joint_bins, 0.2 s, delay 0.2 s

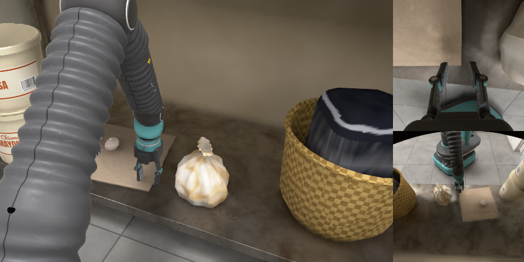R joints -58 46 103 5 31 0, 352 478 197, -4 3 -100, 79 -61 -5, 40. Torso joints 20. Camera 156 -227 870, 36 74 -57, 91 -41 5

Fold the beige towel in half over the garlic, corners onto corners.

128 128 128 128 128 128 106 128
